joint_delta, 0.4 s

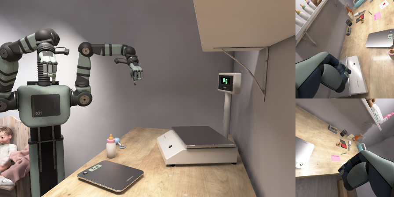R joints 152 -10 49 56 63 -45 -23, 543 12 381, 2 0 -100, 100 3 2, 0, tips 19 37 68, 15 40 104, 5 37 62, -9 34 56. L joints 166 -3 -74 95 -72 -37 -2, 385 433 359, 2 0 -100, -100 -2 -2, 0, tips 18 -37 68, 14 -41 105, 6 -36 62, -8 -34 55. Torso joints 710. Camera 1393 -48 415, -87 48 -12, 48 87 1

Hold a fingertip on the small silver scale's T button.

R433577585701428728594500t499499499i500498499m500500500r500500500 L398517539550587666454500t500500500i500501500m500500501r500500500
